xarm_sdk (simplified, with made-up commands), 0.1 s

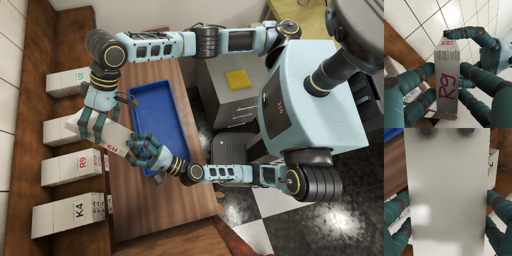R 641 93 387, 34 54 -77, 7 80 59, 79, tips 18 -47 131, 19 48 131, -19 48 131, -19 -47 131. L 564 132 344, 84 -35 41, -54 -48 70, 24, tips 19 19 131, 19 -21 131, -19 -21 131, -19 19 132. Base. Camera 374 262 857, 1 -34 -94, -100 -1 0
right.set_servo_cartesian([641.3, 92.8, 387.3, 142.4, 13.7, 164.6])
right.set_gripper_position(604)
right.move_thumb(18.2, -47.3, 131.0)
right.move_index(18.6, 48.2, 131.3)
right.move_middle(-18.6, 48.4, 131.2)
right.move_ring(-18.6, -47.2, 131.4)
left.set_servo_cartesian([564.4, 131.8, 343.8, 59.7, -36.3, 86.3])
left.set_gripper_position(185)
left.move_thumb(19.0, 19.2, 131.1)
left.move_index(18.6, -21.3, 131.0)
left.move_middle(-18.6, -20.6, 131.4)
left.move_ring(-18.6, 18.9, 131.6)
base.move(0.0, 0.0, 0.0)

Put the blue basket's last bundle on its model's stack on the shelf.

right.set_servo_cartesian([639.3, 94.4, 388.8, 142.4, 13.6, 165.2])
right.set_gripper_position(502)
right.move_thumb(18.2, -44.3, 131.0)
right.move_index(18.6, 43.2, 131.3)
right.move_middle(-18.6, 43.5, 131.2)
right.move_ring(-18.6, -42.2, 131.4)
left.set_servo_cartesian([566.2, 131.7, 347.2, 59.7, -36.3, 86.4])
left.set_gripper_position(49)
left.move_thumb(19.0, 0.9, 123.7)
left.move_index(18.6, 3.6, 120.0)
left.move_middle(-18.6, 5.3, 119.4)
left.move_ring(-18.6, -7.1, 119.1)
base.move(-0.2, 0.0, 0.0)
